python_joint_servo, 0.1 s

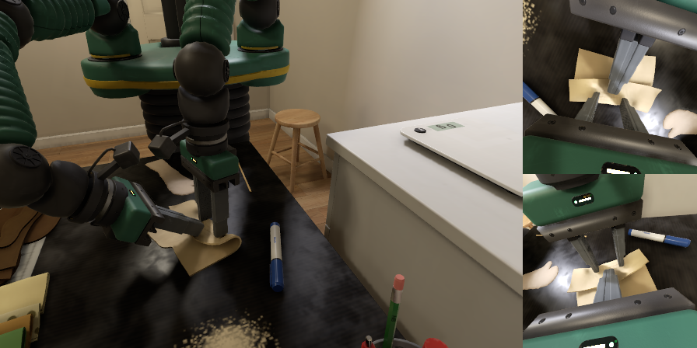R joints 24 85 47 56 -6 70 -115, 552 -52 20, -27 69 -67, 93 37 1, 0. L joints -24 56 -1 81 4 41 -46, 539 -18 16, 2 -4 -100, -92 -40 0, 44. Torso joints 588. Base. Camera 970 -34 362, -83 21 -51, 25 97 -1
right.servo_j([0.426, 1.489, 0.826, 0.978, -0.112, 1.224, -2.003])
right.gripper.move(0.000)
left.servo_j([-0.416, 0.984, -0.015, 1.409, 0.067, 0.717, -0.806])
left.gripper.move(0.044)
torso.move(0.588)
base.move(0.000, 0.000, 0.000)

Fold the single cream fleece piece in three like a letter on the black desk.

right.servo_j([0.422, 1.492, 0.823, 0.971, -0.114, 1.227, -2.003])
left.servo_j([-0.416, 0.988, -0.014, 1.400, 0.067, 0.724, -0.806])
left.gripper.move(0.045)
